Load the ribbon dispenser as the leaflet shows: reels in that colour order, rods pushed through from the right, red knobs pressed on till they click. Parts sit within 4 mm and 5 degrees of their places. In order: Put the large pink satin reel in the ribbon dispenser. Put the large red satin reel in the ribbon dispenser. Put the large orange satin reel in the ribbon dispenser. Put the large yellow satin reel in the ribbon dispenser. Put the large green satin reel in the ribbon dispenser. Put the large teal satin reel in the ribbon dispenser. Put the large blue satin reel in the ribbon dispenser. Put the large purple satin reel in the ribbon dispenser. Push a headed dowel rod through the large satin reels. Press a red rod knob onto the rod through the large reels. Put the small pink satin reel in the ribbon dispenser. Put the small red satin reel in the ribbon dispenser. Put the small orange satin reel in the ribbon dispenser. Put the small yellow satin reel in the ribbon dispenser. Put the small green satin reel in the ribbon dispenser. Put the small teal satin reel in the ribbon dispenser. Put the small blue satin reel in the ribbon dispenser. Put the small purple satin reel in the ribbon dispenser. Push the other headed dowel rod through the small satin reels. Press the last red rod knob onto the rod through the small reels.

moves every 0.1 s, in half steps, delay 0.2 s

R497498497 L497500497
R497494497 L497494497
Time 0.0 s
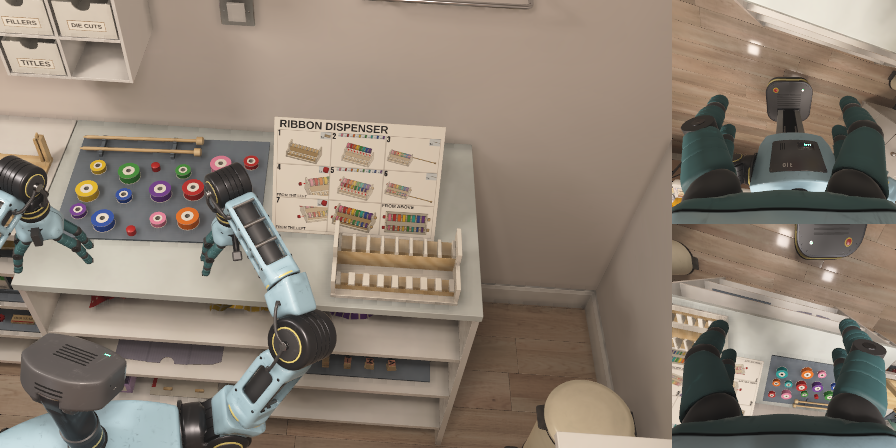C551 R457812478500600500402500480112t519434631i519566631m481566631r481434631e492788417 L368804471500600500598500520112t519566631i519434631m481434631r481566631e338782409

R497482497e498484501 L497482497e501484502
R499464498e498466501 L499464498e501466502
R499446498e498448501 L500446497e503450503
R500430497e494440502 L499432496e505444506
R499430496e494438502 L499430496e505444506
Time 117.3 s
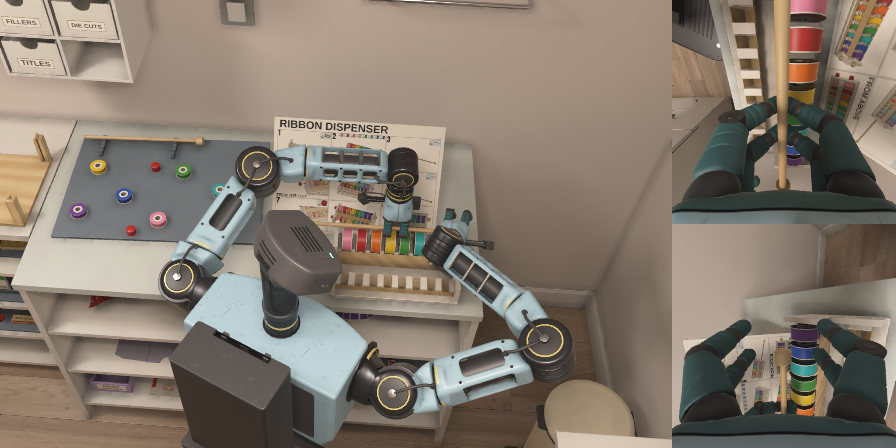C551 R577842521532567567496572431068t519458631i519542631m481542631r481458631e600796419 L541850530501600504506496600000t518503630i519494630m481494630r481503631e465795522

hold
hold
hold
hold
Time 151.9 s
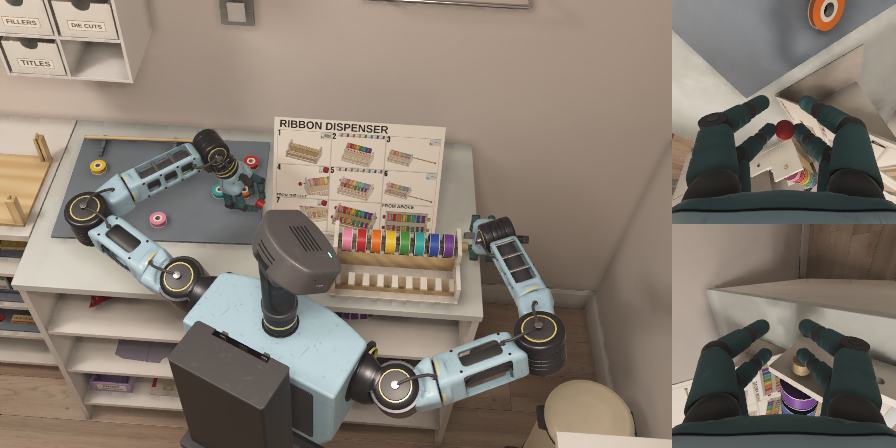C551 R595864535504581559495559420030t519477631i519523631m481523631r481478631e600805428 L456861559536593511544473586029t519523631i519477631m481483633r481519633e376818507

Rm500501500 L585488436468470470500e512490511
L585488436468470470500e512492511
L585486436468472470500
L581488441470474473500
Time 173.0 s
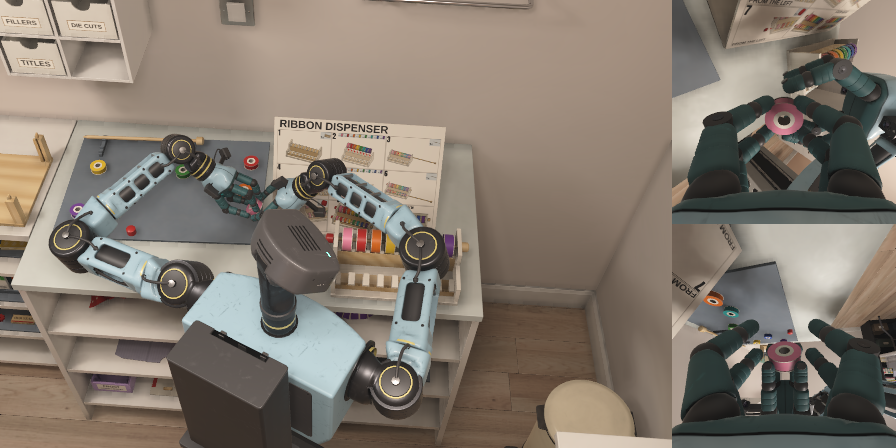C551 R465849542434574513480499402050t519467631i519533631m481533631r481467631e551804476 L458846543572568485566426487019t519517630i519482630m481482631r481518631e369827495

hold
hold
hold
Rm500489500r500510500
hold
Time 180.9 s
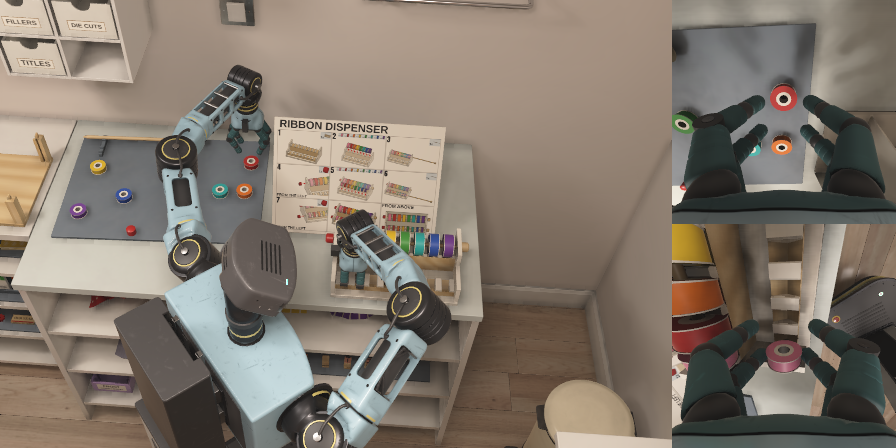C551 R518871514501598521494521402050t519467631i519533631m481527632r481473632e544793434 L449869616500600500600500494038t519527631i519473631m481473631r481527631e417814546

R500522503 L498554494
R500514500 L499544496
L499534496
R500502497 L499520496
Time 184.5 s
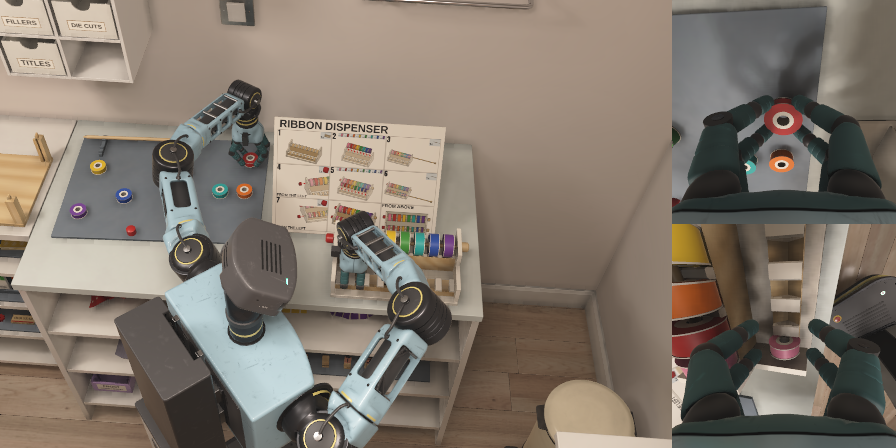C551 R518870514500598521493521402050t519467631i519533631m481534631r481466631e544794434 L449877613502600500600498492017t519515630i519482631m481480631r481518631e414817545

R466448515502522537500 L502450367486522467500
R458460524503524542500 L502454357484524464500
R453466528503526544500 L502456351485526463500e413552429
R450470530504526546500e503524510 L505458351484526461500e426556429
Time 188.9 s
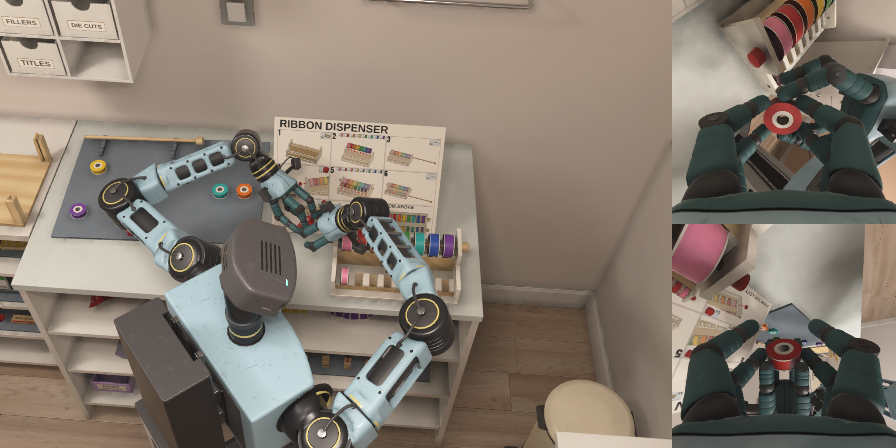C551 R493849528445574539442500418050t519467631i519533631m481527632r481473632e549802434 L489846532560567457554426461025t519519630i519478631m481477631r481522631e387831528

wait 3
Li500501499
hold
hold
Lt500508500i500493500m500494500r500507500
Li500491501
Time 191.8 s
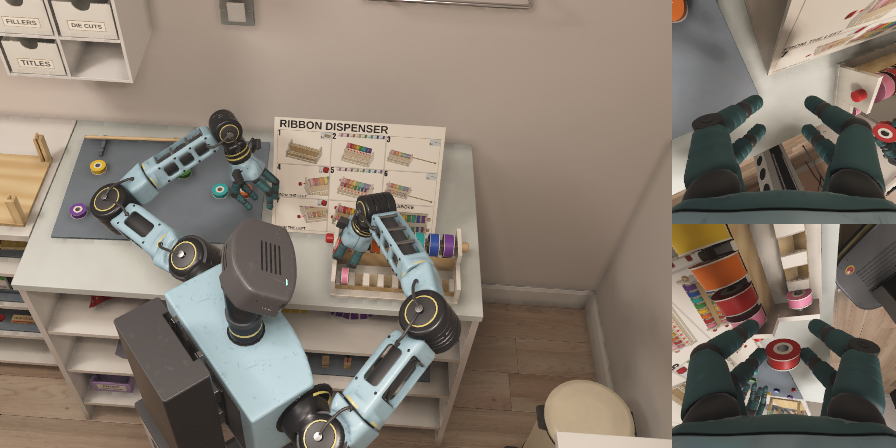C551 R515853517479595525474519405050t519467631i519533631m481526632r481472632e549793430 L460857557531594484591466475042t518529632i519470631m481471631r481529631e384830524

R541544477498482468500 L442552565516474541500
R528558487498488478500 L454544571512480534500
R516566497 L469534579510486525500
R505562503 L483524584
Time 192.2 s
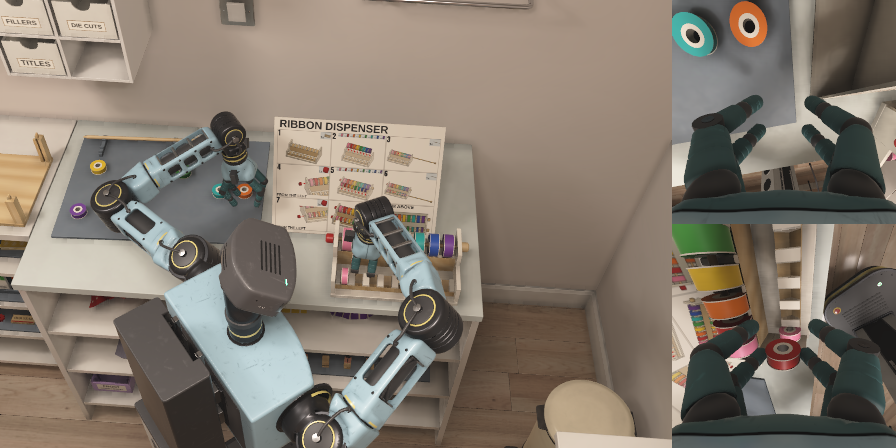C551 R524857512497598522490521403050t519467631i519533631m481526632r481472632e549790428 L450866568511599495599488488042t518529632i519470631m481471631r481529631e384829525

R501550504 L494516585
R500532503 L499510575
R500518500 L501506558
L502504540
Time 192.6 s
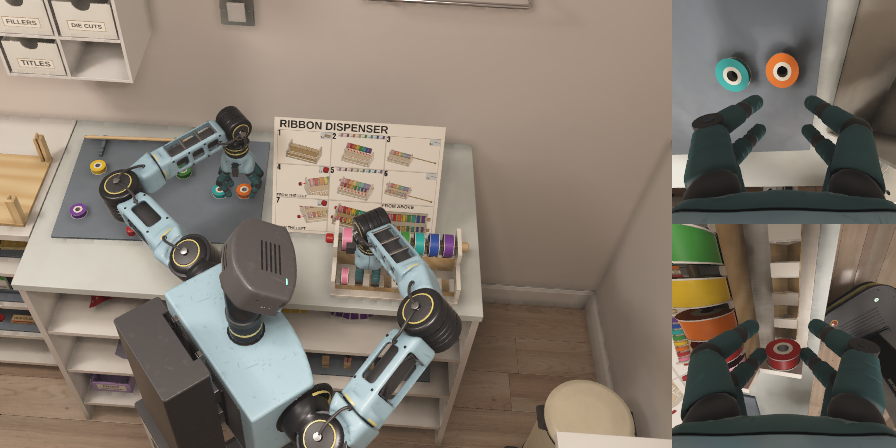C551 R526867513501598521494521402050t519467631i519533631m481526632r481472632e548793431 L446871580501600498600499494042t518529632i519470631m481471631r481529631e389825530

hold
hold
hold
hold
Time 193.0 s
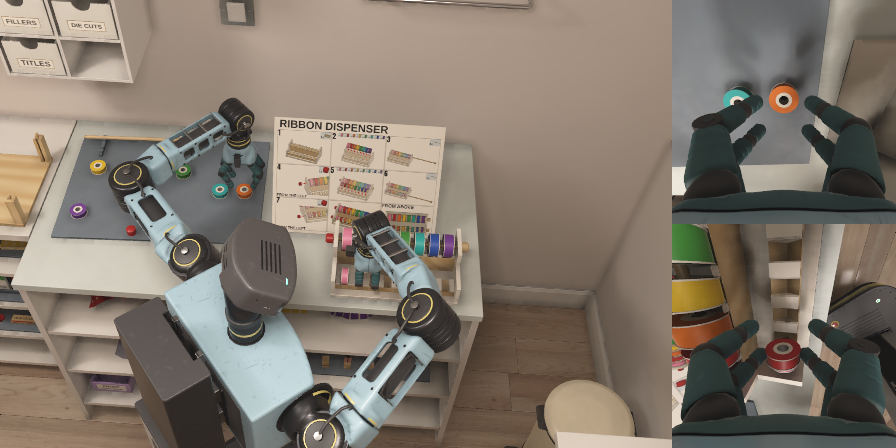C551 R526869513501598521494521402050t519467631i519533631m481526632r481472632e548794431 L446872588500600499600500494042t518529632i519470631m481471631r481529631e393823534

hold
R502506499500500503500 L499512498t500498500i500502500m500501500r500499500
R500514500501502504500 L499526498t500495499i500507499m500507499r500493499
R501526502499502506500 L499540498t500499500i500501500m500501500r500499500
R503532503501502507500 L499548496i500501500m500501500r500499500
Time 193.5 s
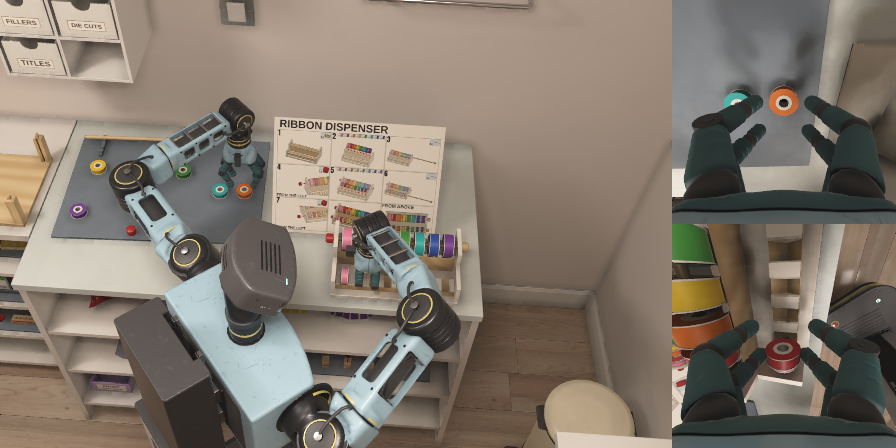C551 R526869513501598521494521402050t519467631i519533631m481526632r481472632e548794431 L446872589500600500600500494042t518529632i519470631m481471631r481529631e393823534

R503530503501502504500 L499544496t500501500
R501522502 L499536496
R500514500 L497524497
L499512498
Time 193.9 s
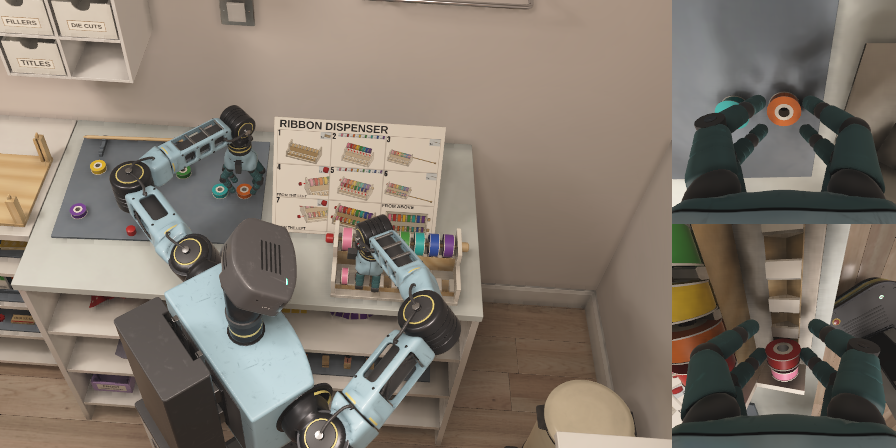C551 R527873514498598521493521402050t519467631i519533631m481526632r481472632e549797432 L446878589500600499600500494037t518527631i519473631m481473631r481527631e393823534

hold
hold
L500498497
hold
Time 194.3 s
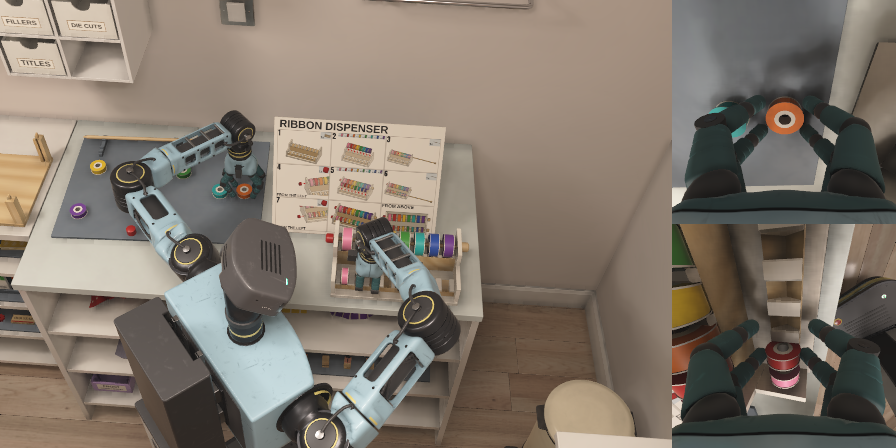C551 R527876514498598521492521403050t519467631i519533631m481526632r481472632e549798433 L446883589500600500600500494037t518527631i519473631m481473631r481527631e393823534

Rm500508500r500493500
Rm500513500r500488500
Rm500513500r500487500
Rm500508499r500493499
Rm500500499r500501499
Rm500497499r500504499
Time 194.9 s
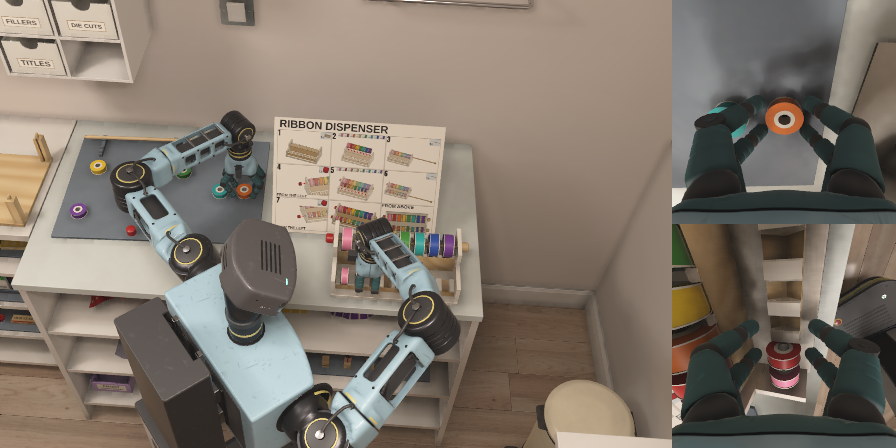C551 R527876514498598521492521403050t519467631i519533631m481535632r481463632e549798433 L446883589500600500600500494037t518527631i519473631m481473631r481527631e393823534

Rr500504499
hold
Rr500502500
hold
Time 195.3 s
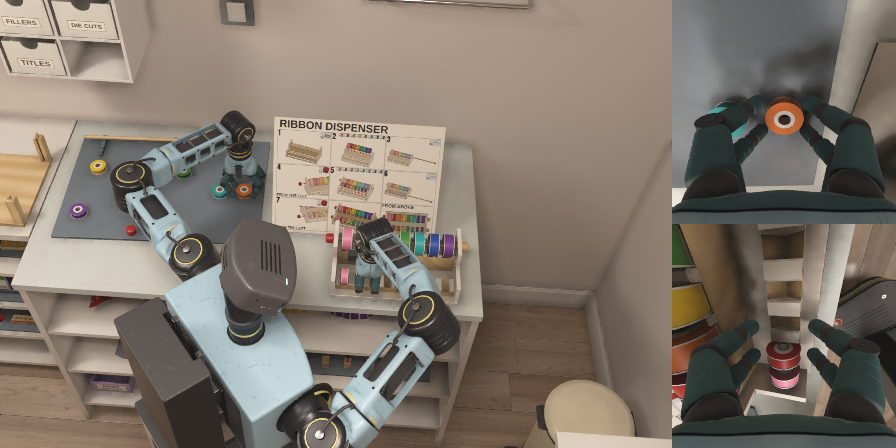C551 R527876514498598521492521403050t519467631i519533631m481535631r481465631e549798433 L446883589500600500600500494037t518527631i519473631m481473631r481527631e393823534

hold
Lt500488500i500512500m500512500r500488500
hold
Lt500491500i500509500m500509500r500491500
Lt500498498i500506497m500507497r500494497
Lt500493496i500515494m500515494r500486494
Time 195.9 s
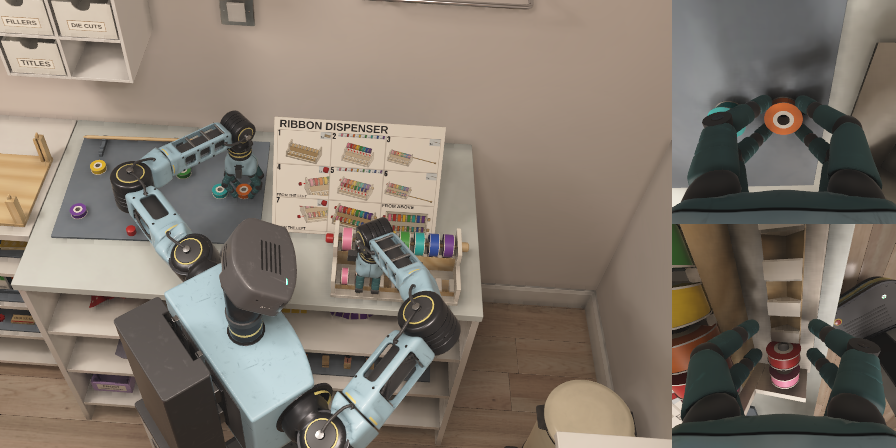C551 R527876514498598521492521403050t519467631i519533631m481535631r481466631e549798433 L446883589500600500600500494023t518519631i519480632m481479632r481520631e393823534

Lt500487494i500522490m500523490r500478490
R499492496 L500492497
R499480493 L500482497i500519492
R500462490500502503500 L502466490502500499500e496508495
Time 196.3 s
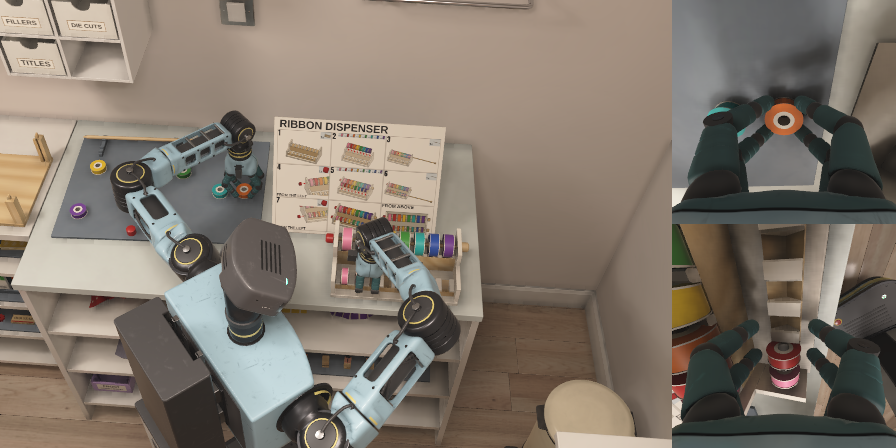C551 R527876514498598521492521403050t519467631i519533631m481535631r481466631e549798433 L446883589500600500600500494019t519518630i519483630m481481631r481519631e393823534

R500444490499502508500 L505448478501502494500
R495436494500506518500 L513438453497504487500
R490434503500508528500 L522436425495508478500
R483442514499512537500 L529442399493512472500
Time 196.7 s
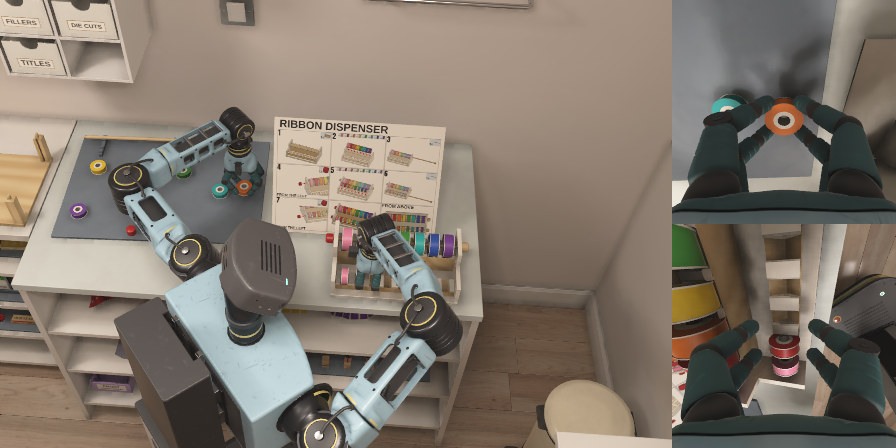C551 R527871514497598521491521403050t519467631i519533631m481535631r481466631e550796431 L446879588501600500600499494018t519517630i519483630m481481631r481519631e392824533

R479450525500514544500 L533446383491514466500e455536449
R474456531498516548500 L537450374488516463500e459544446
R472458536499516550500 L540450369488516460500
R471460537499516550500 L550452374488516460500
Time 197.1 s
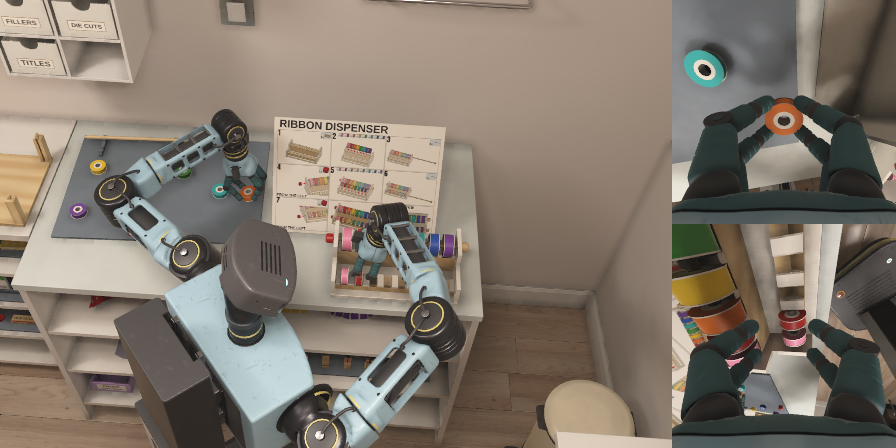C551 R524862515482596521482518403050t519467631i519533631m481535631r481466631e552798430 L451869575514599498598486489018t519517630i519483630m481481631r481519631e386827527

R471460534499516550500 L559452382488516460500
R471462534499516547500 L577452398487518459500e496522485
R473464533499516547500 L594452416487518459500e509512508
R477468529500514541500 L608452430487518459500e517502525
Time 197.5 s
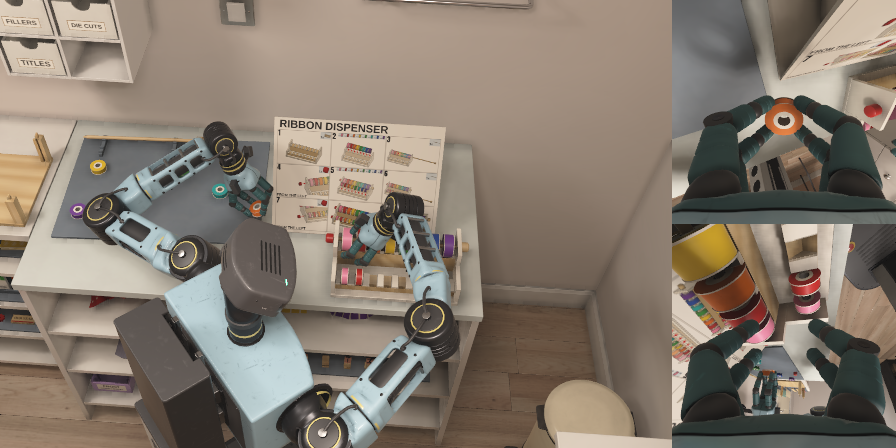C551 R519855521459588523470510405050t519467631i519533631m481535631r481466631e551804433 L458862556533594491592466482018t519517630i519483630m481481631r481519631e380833519

R482476522500510531500 L618454440487516459500e525490537
R487484513499506521500 L624452443490516459500e531482544
R492490506502504512500 L625454444490516459500e536476548
L622458447490514462500e536472548
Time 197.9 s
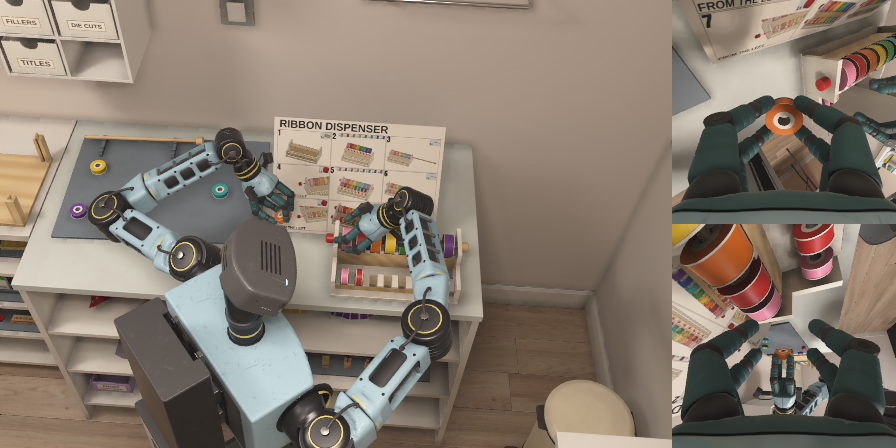C551 R515850527441576526461501408050t519467631i519533631m481535631r481466631e550809435 L477854543553583481579444476018t519517630i519483630m481481631r481519631e382834521

L613464449492512468500
L601474453493508475500
L588482459
L570490466497502490500
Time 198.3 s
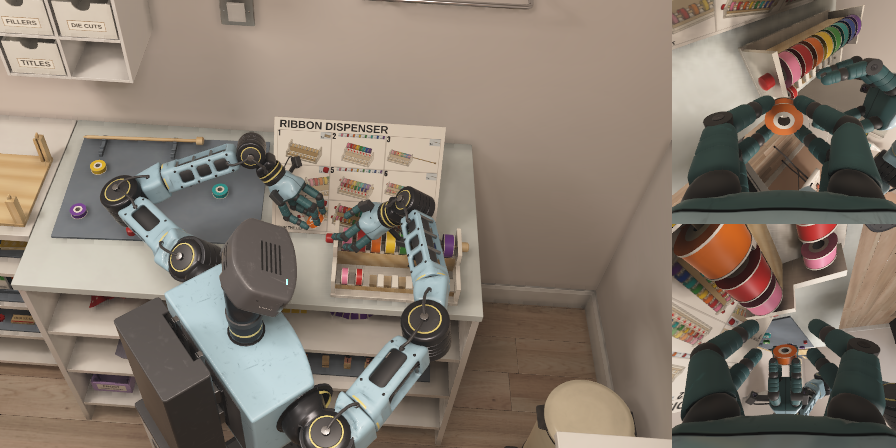C551 R514849528439574527460500408050t519467631i519533631m481535631r481466631e549810436 L494848536564572474567431473018t519517630i519483630m481481631r481519631e388830529

L552494475
L535498482t499490496i501518492m501521490r501478490
hold
hold
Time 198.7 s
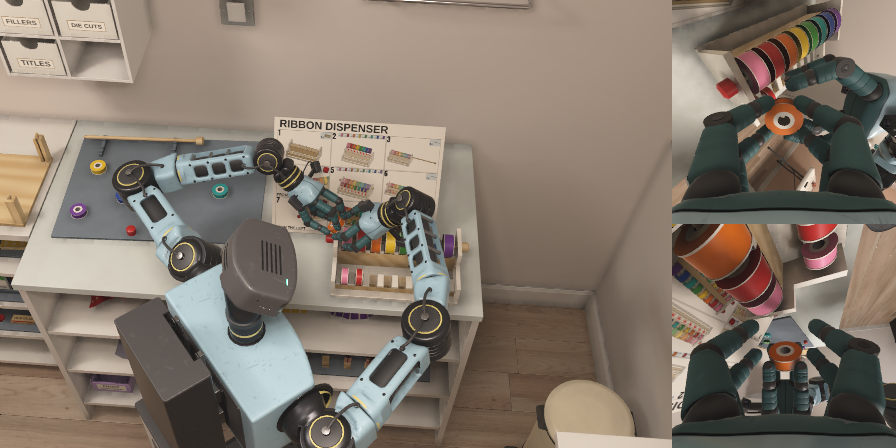C551 R514849528439574527460500408050t519467631i519533631m481535631r481466631e549810436 L507846531568568471562426473018t519517630i519483630m481481631r481519631e395824535

Li501518493m501521491r501479491
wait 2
Rm500488500r500512500
L500498497
Rr500510500
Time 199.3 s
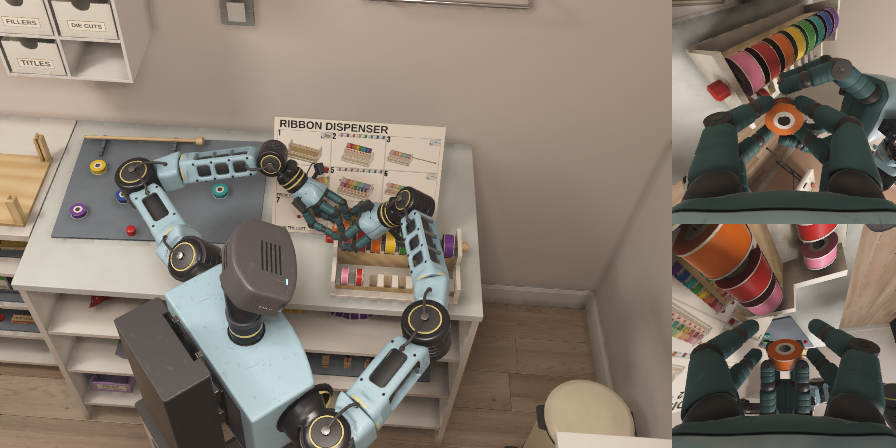C551 R514849528439574527460500408050t519467631i519533631m481535631r481466631e549810436 L508846530568567471561426473018t519517630i519483630m481481630r481519630e396822536

Rm500491499 Li501518493m501521491r501478491
Rm500487498r500508499 Li501518493m501521491r501478491
Rr500512497 Lt499490497i501518493m501521491r501478491
Rr500516496 Li501518493m501521491r501478491
Li501518492m501521491r501478491
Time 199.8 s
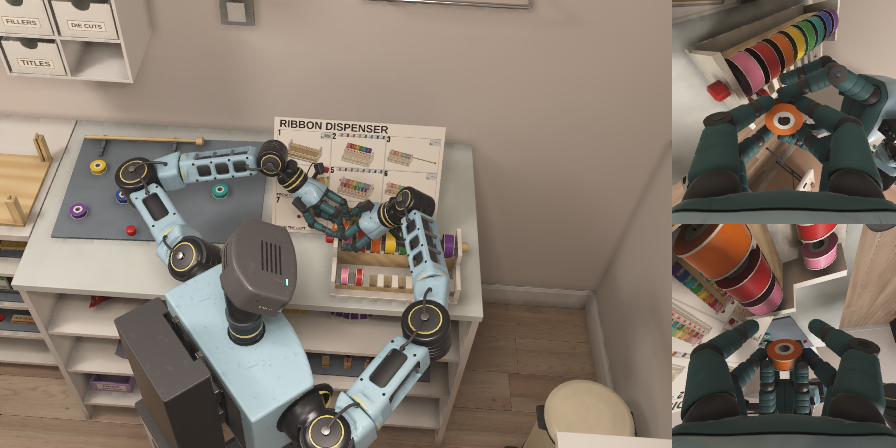C551 R514849528439574527460500408050t519467631i519533631m481527632r481473632e549810436 L508846530568567471561426473019t519517630i519482630m481481630r481519630e396822536

Rm500488498r500516496 Li501518493m501521491r501479491
Li501518493m501521491r501479491
Li501518493m501521491r501479491
Li501518493m501521491r501479491
Li501518493m501521491r501479491
Li501518493m501521491r501479491
Lt499492498i501514495m501516494r501484494
Lt500497499i500505498m500506498r500494498
Lt500501500i500499500m500499500r500501500
Lt500503500i500497500m500497500r500503500
Lt500505500i500496500m500496500r500505500
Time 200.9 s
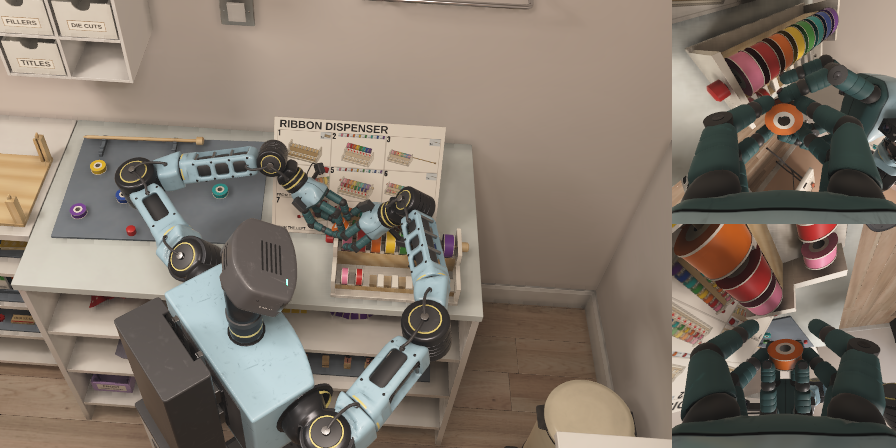C551 R514849528439574527460500408050t519467631i519533631m481528632r481475632e549810436 L508846530568567471561426473020t519518630i519482631m481480631r481520631e396822536

Lt500517500i500484500m500485500r500516500
Lt500519500i500481500m500483500
Lt500515500i500487500m500488500r500510500
Lt500504500i500495500m500496500
Lt500498501
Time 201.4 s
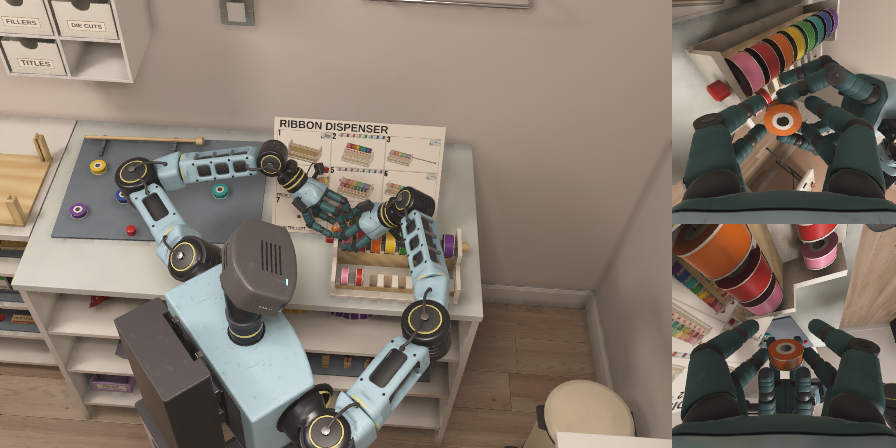C551 R514849528439574527460500408050t519467631i519533631m481529633r481476632e549810436 L508846530568567471561426473047t519533630i519469631m481468631r481532631e396822536

L499498498i500501500m500501500
L493490501m500501500
L481482505
R501498494500500497500 L460470514501500502500
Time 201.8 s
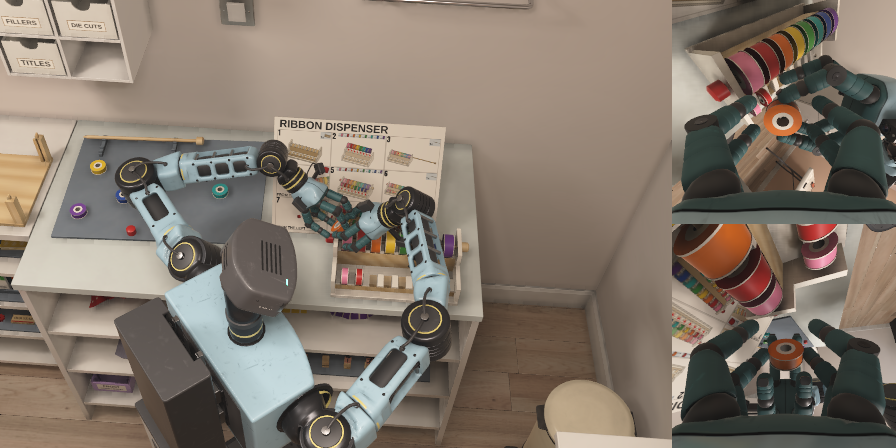C551 R514849528439574527460500408050t519467631i519533631m481529633r481476632e549810436 L508846530568567471561426473056t519536631i519464631m481464631r481535631e396822536

R504500492501498494500 L439462524503498503500
R511502486500496487500 L415468535508496506500e464540465
R520504481499492477500 L397480545510492510500e459550456
R531506472501488466500 L381498553514490514500e453556445
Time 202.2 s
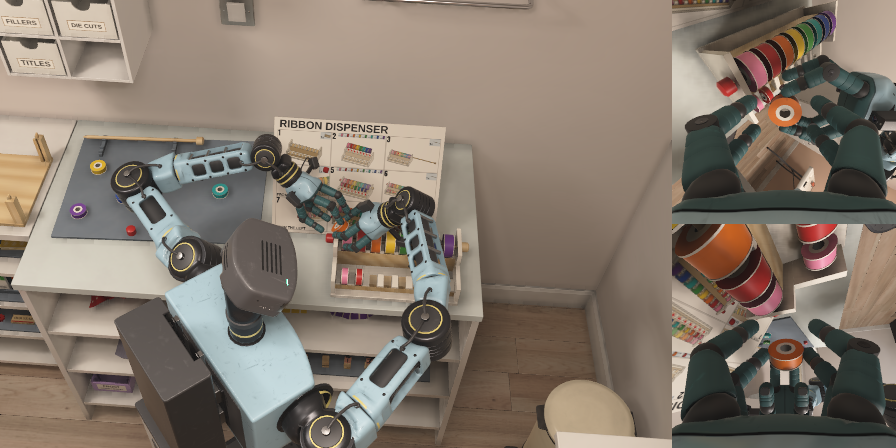C551 R514849528439575527460501408050t519467631i519533631m481529633r481476632e550810436 L504842532568567471562426473054t519535631i519464631m481465631r481535631e393824534

R537508467500486459500 L372510558517488515500e455556439
R541508464502484455500 L367516562518486516500e458552436
R541508462501484453500 L363520563520486518500e464546437
R544508462502484452500 L363522563519486520500e469538440
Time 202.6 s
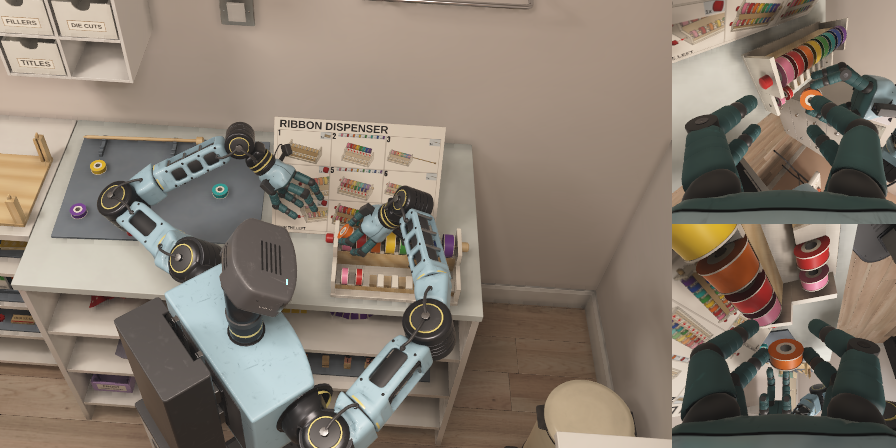C551 R518850525448582525465505407050t519467631i519533631m481529633r481476632e550806434 L489840539566571478566430472054t519535631i519465631m481465631r481535631e386833526

R542510460502484452500 L363524563519486520500e470530442
R542510460502484452500e498452478 L363524563519486520500e477526446
R541512462501484453500 L361524564519486520500e480522450
R539518463499486454500 L361524564519484520500e477506449
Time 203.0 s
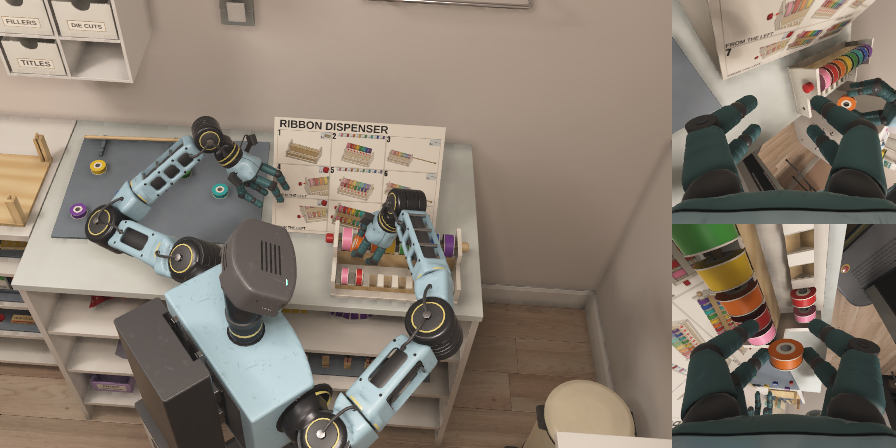C551 R526852519470593522476515404050t519467631i519533631m481529633r481476632e552799430 L466844551561579492574440471054t519535631i519465631m481465631r481535631e380840516

R536526468500486459500 L361524564519484520500e474494449
R527542476500490469500 L361522564519484520500
R519556485501492479500 L361522564519486520500
R511564494500496487500 L361522564521486519500
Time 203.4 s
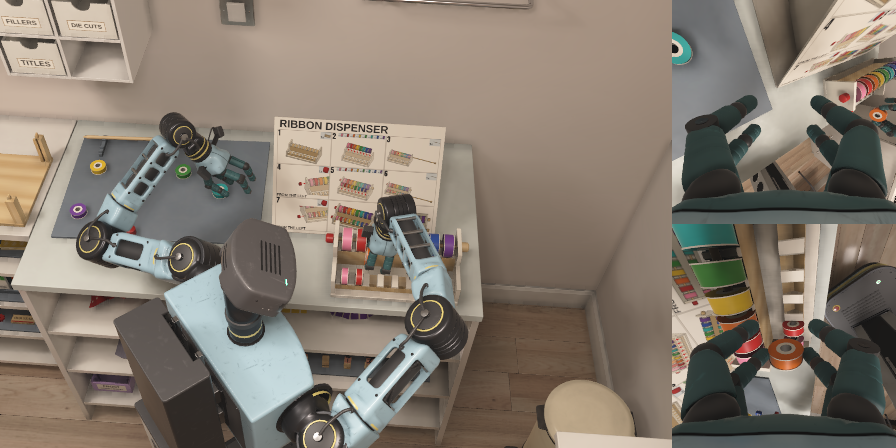C551 R532855513492597521488520403050t519467631i519533631m481529633r481476632e551792427 L444848562553584504582450471054t519535631i519465631m481465631r481535631e377843507

R506564501 L361522564521484519500e489500470
R501552504 L361522564521484519500e492500478
R500538503 L361522564521484519500e493498482
L361524564522484521500e494494489
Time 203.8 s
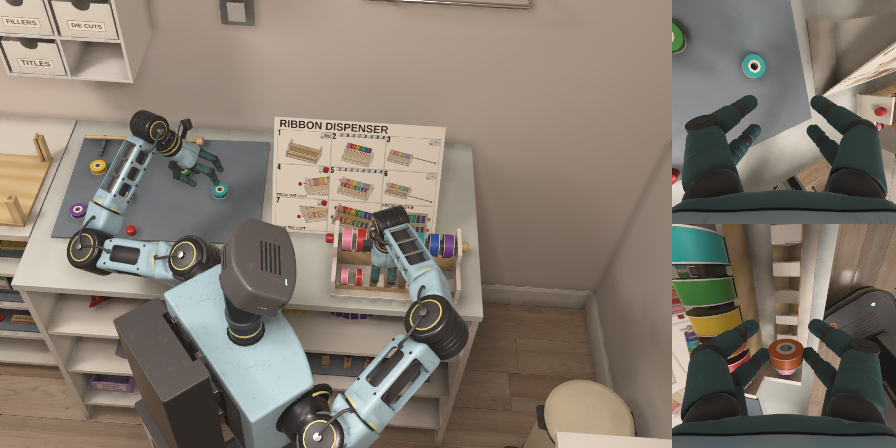C551 R535864512501598521494521402050t519467631i519533631m481529633r481476632e552793428 L423852572545588517588460473054t519535631i519465631m481465631r481535631e374841501

R500510500 L361524564522484521500e495492494
L361524564521484522500e496490498
L361522564521484519500e498490504
L361522564521484519500e500490510
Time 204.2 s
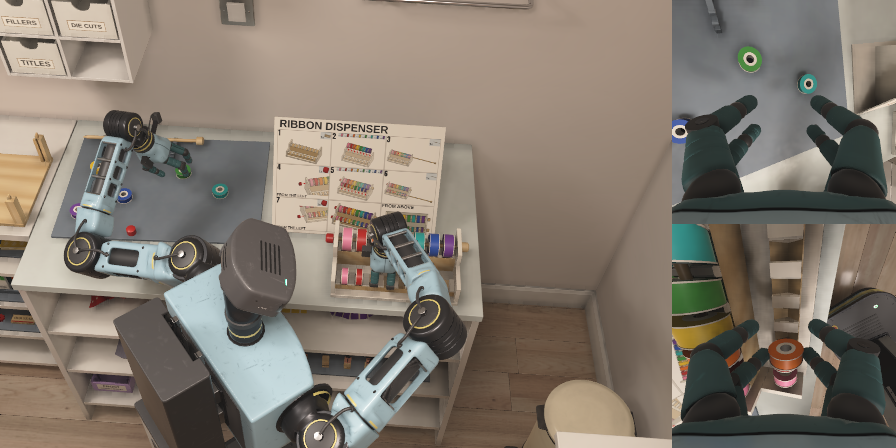C551 R535869513501598521494521402050t519467631i519533631m481529633r481476632e551796429 L402856583535589529593471477054t519535631i519465631m481465631r481535631e373841499

L363522563521484519500e503492516
L363522563522484521500e503490523
L364522564522484521500e506488529
L363522563522484521500e506482536
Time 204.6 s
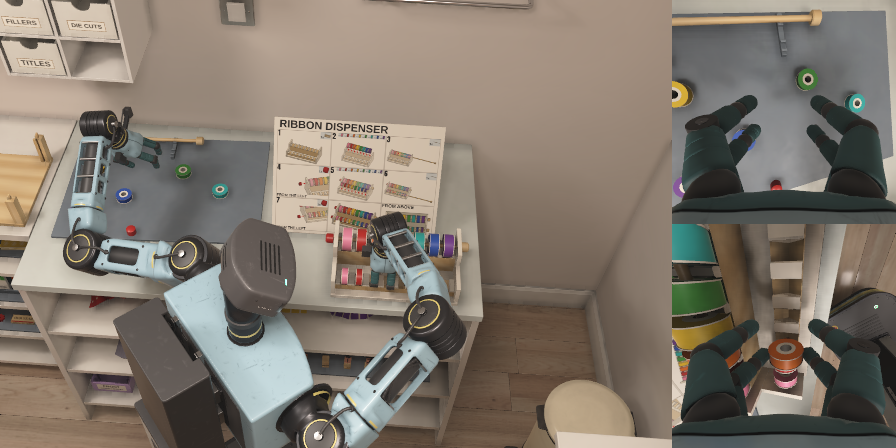C551 R535869513501598521494521402050t519467631i519533631m481529633r481476632e551796429 L380859594524588541597482482054t519535631i519465631m481465631r481535631e373840501

L366524563521484519500e513482541
L379528555518486519500e516486541
L402532544515488516500
L433530529512490511500
